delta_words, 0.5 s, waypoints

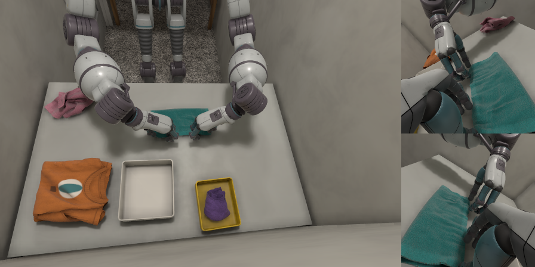R -55 785 351, 4 100 0, 100 -4 -7, 38, tips 21 29 153, 30 87 155, 6 86 154. L 115 781 372, -4 100 -1, 93 4 35, 38, tips 21 -29 153, 30 -86 155, 6 -87 154. Base. Camera 822, 12 90 42, 99 -13 0

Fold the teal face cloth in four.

R right 3 down 8 away 3 close 1t500500500i500500500m500500500 L left 3 down 7 away 5 open 1i500500500m500500500
